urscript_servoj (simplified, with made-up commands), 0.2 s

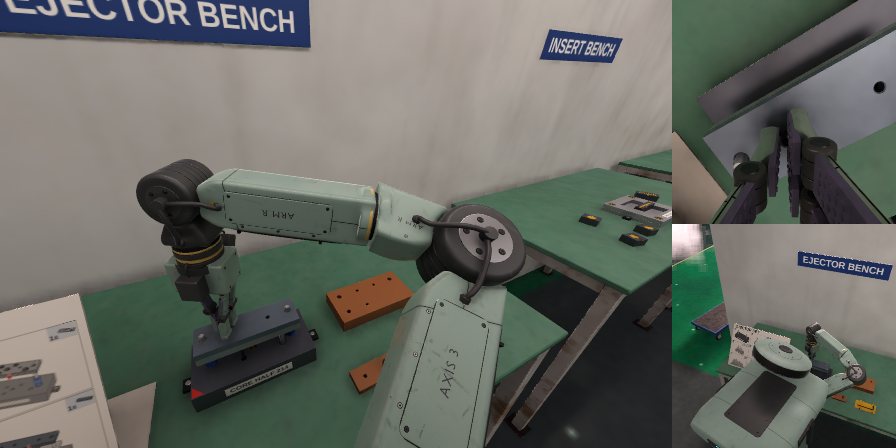R joints 54 113 -68 119 -59 97 92, 586 83 127, 0 0 -100, -35 -94 0, 4. Torso joints 590. Base. Camera 243 -25 496, 84 -24 -49, -27 -96 0
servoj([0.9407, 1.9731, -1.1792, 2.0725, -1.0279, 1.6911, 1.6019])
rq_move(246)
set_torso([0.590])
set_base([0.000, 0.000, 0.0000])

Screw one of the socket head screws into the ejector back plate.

servoj([0.9466, 1.9837, -1.1883, 2.0728, -1.0243, 1.6771, 2.1050])
rq_move(255)
set_base([0.000, 0.000, -0.0001])
